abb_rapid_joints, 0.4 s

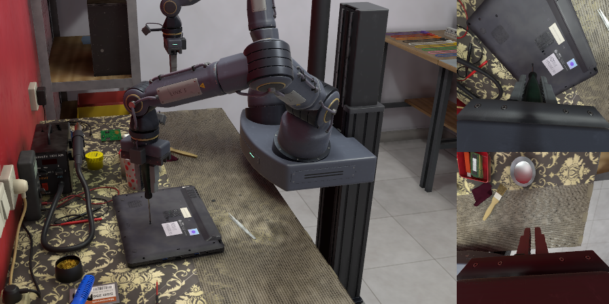R joints 0 3 -23 111 -20 60 -13, 341 -377 233, 0 0 -100, 0 -100 0, 8. L joints 38 47 51 93 -60 70 -94, 500 262 130, 0 0 -100, -80 61 0, 26. Torso joints 498. Base. Camera 588 1452 747, -22 -89 -41, -97 23 1
T_ROB_R: MoveAbsJ [-0.2,3.0,-22.8,111.5,-20.0,59.5,-13.4], vmax, fine, tool0;
T_ROB_R: g_MoveTo 7.6;
T_ROB_L: MoveAbsJ [38.5,47.3,51.4,93.2,-60.4,70.3,-93.7], vmax, fine, tool0;
T_ROB_L: g_MoveTo 26.3;
Set_torso [497.6];
Set_base [0.0,0.0,0.0];

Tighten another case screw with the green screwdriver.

T_ROB_R: MoveAbsJ [-0.2,3.1,-22.8,111.5,-20.0,59.3,-13.5], vmax, fine, tool0;
T_ROB_R: g_MoveTo 8.8;
T_ROB_L: MoveAbsJ [34.0,43.9,43.3,93.6,-55.3,65.9,-45.3], vmax, fine, tool0;
T_ROB_L: g_MoveTo 0.0;
Set_torso [498.6];
Set_base [-0.1,0.0,0.0];
